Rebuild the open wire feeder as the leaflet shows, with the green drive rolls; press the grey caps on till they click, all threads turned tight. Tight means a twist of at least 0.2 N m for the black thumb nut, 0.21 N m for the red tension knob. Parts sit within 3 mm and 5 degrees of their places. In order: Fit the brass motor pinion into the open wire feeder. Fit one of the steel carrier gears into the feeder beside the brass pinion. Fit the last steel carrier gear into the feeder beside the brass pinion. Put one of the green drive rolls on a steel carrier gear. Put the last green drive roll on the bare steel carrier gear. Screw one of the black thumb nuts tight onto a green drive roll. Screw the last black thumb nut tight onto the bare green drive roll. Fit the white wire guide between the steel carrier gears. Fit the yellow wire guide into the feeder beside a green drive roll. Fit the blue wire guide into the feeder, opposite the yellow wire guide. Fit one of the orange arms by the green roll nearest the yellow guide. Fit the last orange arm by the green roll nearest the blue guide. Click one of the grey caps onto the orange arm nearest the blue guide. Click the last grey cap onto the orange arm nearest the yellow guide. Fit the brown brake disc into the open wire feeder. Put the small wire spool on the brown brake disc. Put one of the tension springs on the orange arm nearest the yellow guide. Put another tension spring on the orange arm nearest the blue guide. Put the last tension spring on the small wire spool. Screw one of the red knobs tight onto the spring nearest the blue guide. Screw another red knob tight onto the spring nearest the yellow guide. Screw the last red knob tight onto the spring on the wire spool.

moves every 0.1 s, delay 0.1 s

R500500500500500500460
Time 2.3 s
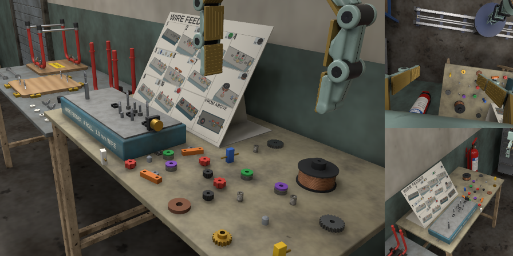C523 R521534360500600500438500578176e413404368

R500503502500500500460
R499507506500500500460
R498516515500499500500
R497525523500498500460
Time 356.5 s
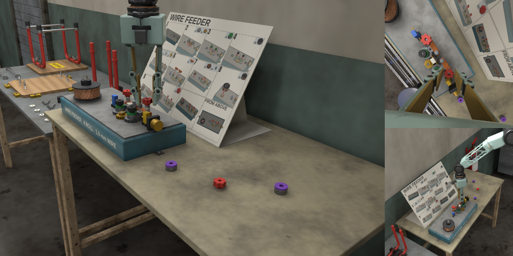C523 R464587520500600500598500519039e414431440

R500500500500459501500
R500500500500459501500
R500500500500459500500
R500500500500458500500
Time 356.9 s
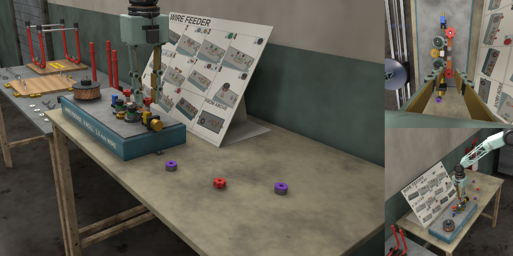C523 R464587520500600500575500566039e414431440

R500500500500458500500
R501500500500459500500
R500500500500460500500
R500499500500459500500
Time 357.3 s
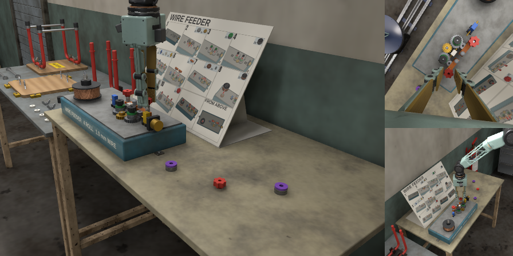C523 R464587520500600500523500597039e414431440

R500500500500459500500
R500500500500459500500
R500500500500459500500
R500500500500459500500
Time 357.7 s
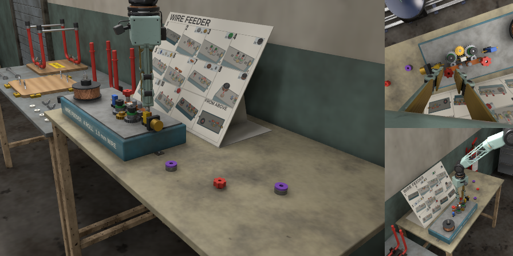C523 R464587520500600500456500590039e414430440

R500500500500459500500
R500500500500459500500
R500500500500459500500
R500499500500459500500
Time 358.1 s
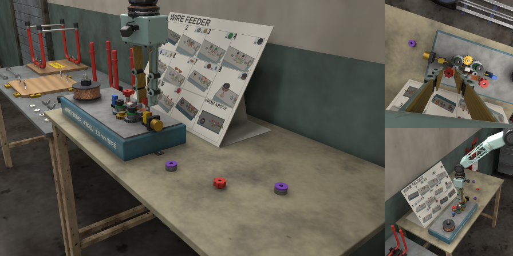C523 R464587520500600500417500555039e414430440

R500500500500459500500
R500500500500459500500
R500500500500459500500
R500500500500459500500
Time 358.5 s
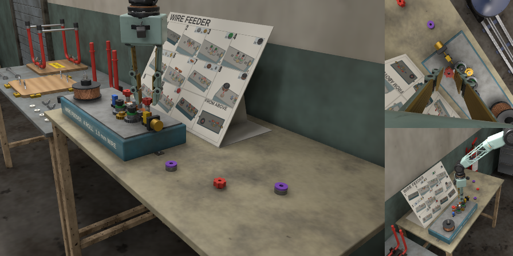C523 R464587520500600500401500490039e414430440

R500500500500459500500
R500500500500459500500
R500500500500459500500
R500500500500459500500
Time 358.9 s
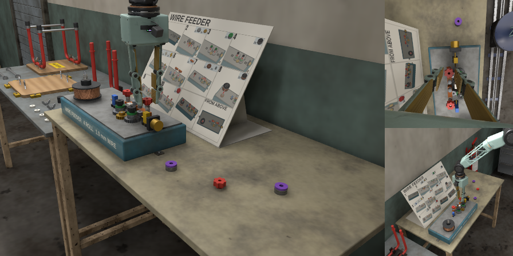C523 R464587520500600500424500434039e414430440

R500500500500459500500
R500500500500459500500
R500499500500459500500
R500500500500459500500
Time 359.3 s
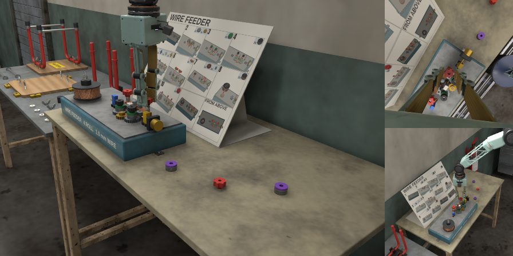C523 R464587520500600500468500405039e414430440

R500500500500459500500
R500500500500459500500
R500500500500459500500
R500500500500459500500
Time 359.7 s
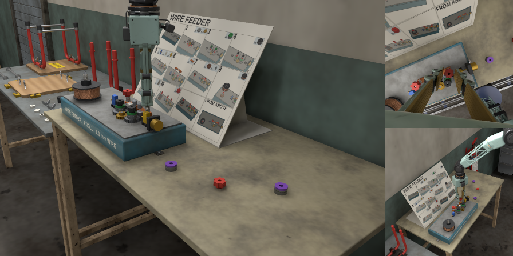C523 R464587520500600500529500404039e414430440

R500500500500459500500
R500500500500465500461
hold
R500500500500503500500
